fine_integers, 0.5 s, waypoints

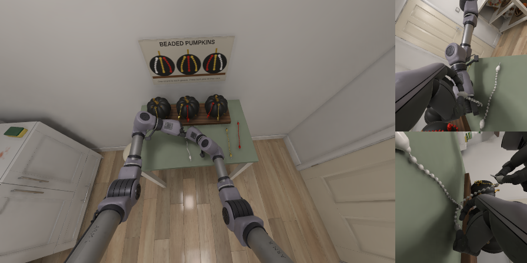R 653 28 833, 67 -10 -73, 30 94 15, 12, tips 16 28 108, 22 65 110, 5 44 74, -11 40 66, -27 37 59. L 596 95 929, 30 -38 -87, 33 90 -27, 0, tips 13 -35 109, 22 -55 110, 5 -45 63, -12 -43 56, -28 -41 51. Base. Head 0 60. Camera 227 0 1592, 50 0 -87, 0 -100 0
65313,2820,83324,4323,23536,372,1154,1562,2772,10795,2249,6467,10967,500,4384,7410,-1128,3977,6585,-2699,3734,5944,59562,9452,92910,3989,27008,-4804,35,1337,-3475,10899,2158,-5510,10986,500,-4511,6272,-1181,-4325,5551,-2787,-4076,5076,0,0,0,16,10461

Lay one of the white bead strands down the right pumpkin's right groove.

65276,2825,81732,4352,23536,370,1219,1538,2764,10787,2219,6533,10918,500,4385,7420,-1150,3999,6553,-2752,3722,5953,59548,9433,92926,3986,27005,-4806,0,1656,-4329,10546,2153,-4751,10565,500,-4550,6226,-1162,-4332,5550,-2769,-4087,5077,7,-21,-1,11,10463
